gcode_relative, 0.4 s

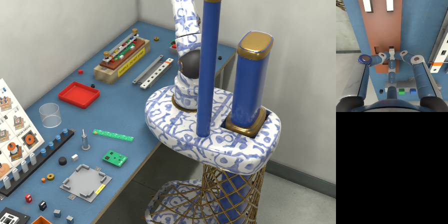R 239 -334 49, 0 5 -100, 85 -53 -3, 8, tips 0 -13 145, 11 7 146, -9 5 145. Base. Camera -530 1265 1275, 37 -67 -64, -87 -48 0

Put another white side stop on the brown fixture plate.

G91 G1 X-0.2 Y-1.2 Z-2.4 A0.0 B0.0 C0.0 S0.0
